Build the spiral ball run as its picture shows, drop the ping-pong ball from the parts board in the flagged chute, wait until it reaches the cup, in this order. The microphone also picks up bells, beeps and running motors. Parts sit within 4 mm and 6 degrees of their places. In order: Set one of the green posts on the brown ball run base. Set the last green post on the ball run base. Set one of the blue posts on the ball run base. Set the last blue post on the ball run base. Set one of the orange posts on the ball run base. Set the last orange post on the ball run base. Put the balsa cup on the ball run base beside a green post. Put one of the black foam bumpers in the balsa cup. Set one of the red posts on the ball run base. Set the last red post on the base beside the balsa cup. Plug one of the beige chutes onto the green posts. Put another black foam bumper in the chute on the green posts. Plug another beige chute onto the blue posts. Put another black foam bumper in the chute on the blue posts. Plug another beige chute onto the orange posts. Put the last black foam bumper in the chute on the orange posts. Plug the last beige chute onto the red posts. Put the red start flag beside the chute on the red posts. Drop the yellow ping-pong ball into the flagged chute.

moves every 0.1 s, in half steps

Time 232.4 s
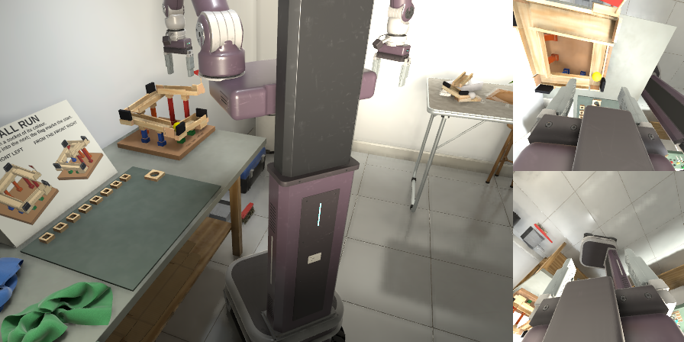C532 R616601562500600499570500428094e595479549 L428603589500600500592499462080e449493547

hold
hold
hold
hold
hold
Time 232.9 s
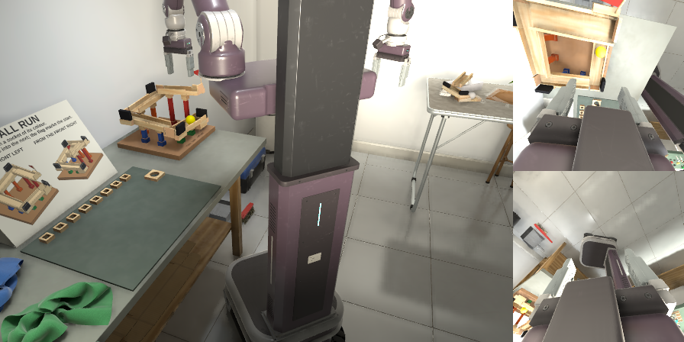C532 R616601562500600499570500428094e595479549 L428603589500600500592499462080e449493547

hold
hold
hold
hold
hold
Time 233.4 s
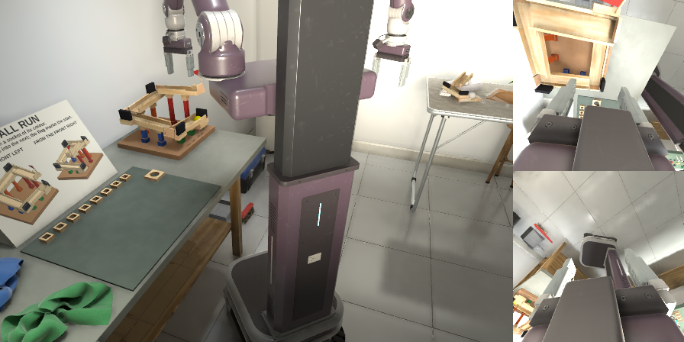C532 R616601562500600499570500428094e595479549 L428603589500600500592499462080e449493547

hold
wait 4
L498508486
L498524472
L497552456
L494580446
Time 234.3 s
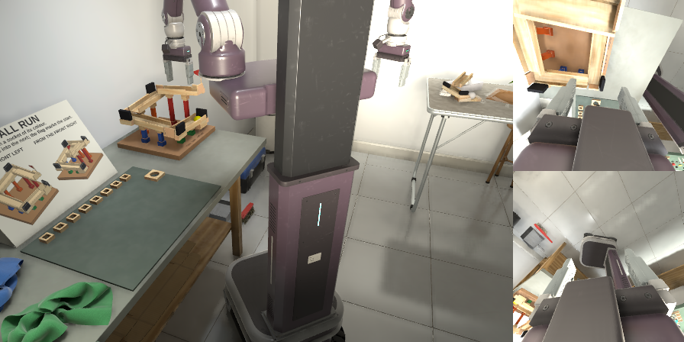C532 R616601562500600499570500428094e595479549 L428611583500600500592499462080e447495547

L493594441
L495596439
L496594440502500501500
L497592443502498501460
L497576456502498501460
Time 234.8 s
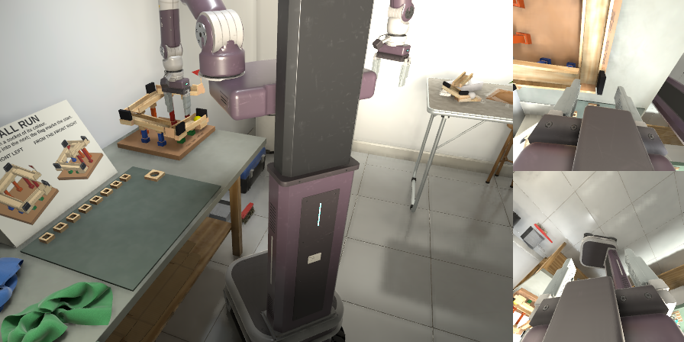C532 R616601562500600499570500428094e595479549 L426636568500600500593499462051e438509551

L497554470502500501468
L497528483
hold
L501500498
hold
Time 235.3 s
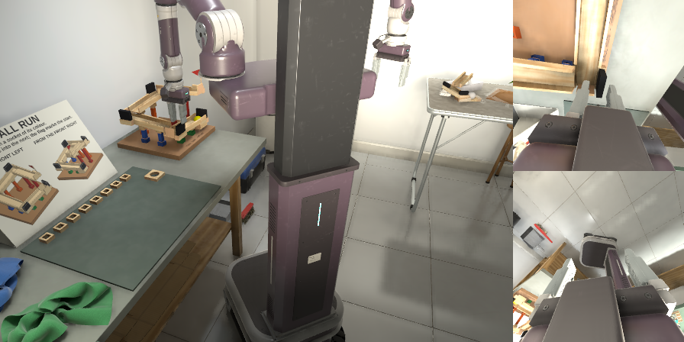C532 R616601562500600499570500428094e595479549 L426641565500600500593500462034e435515552

hold
hold
L497512498
L494526498
L496530499
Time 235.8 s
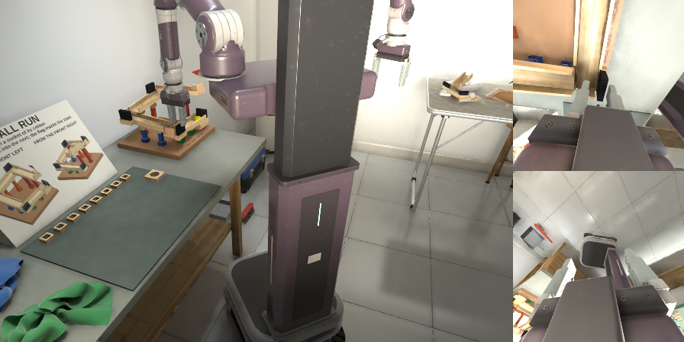C532 R616601562500600499570500428094e595479549 L425645565500600500593500462034e434518553

L497524500
L494514501
L493504500
L492498501
L493498503
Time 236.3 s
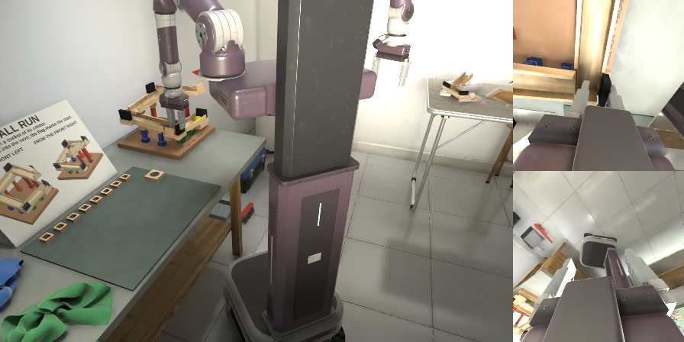C532 R616601562500600499570500428094e595479549 L424648566500600500592500462034e432521554

L492498501
hold
L500500497
L505498496
L506492495
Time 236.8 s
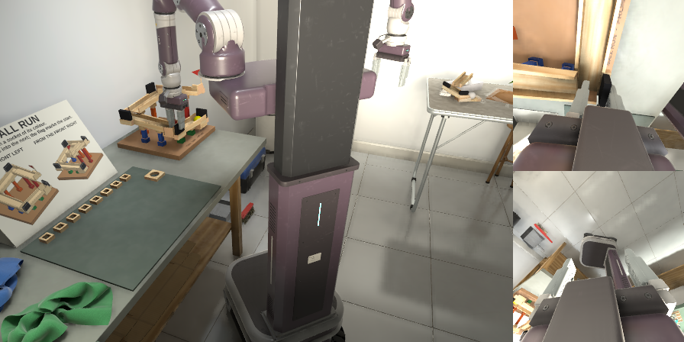C532 R616601562500600499570500428094e595479549 L424648566500600500593500462034e432521554

L505484496
L504468498
L501454498500498500540
L496444499500500500540
L489436502500500500529
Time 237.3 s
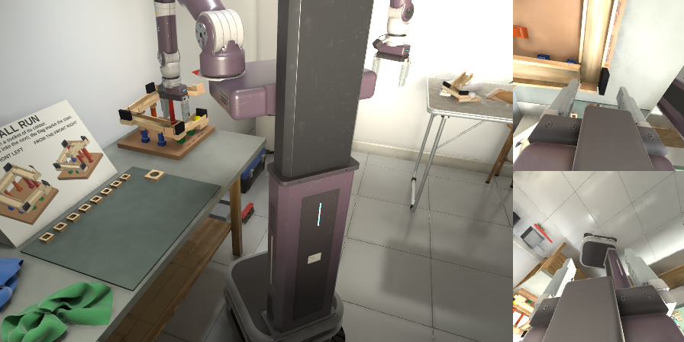C532 R616601562500600499570500428094e595479549 L424637566500600501593501462080e434513551

L481422506
L474408508
L470400508
L470402508
L475420507
